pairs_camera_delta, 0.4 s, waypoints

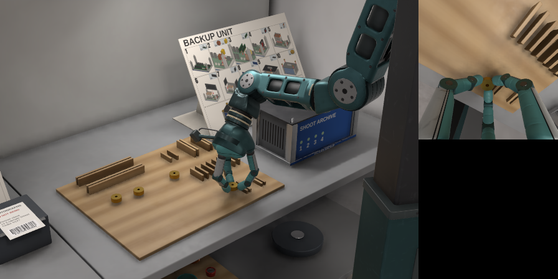R 57 107 1480, 0 89 46, 69 -33 65, 21, tips 0 -20 150, 15 9 150, -16 9 150. Base. Camera 816, -1 -89 -46

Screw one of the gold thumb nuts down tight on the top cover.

position x=+36 y=-136 z=+49 rotation rx=+0.3 ry=+0.6 rz=+0.0 grip=-15 thumb thumb_x=+0 thumb_y=+6 thumb_z=-3 index index_x=-8 index_y=-5 index_z=-4 middle middle_x=+8 middle_y=-5 middle_z=-4
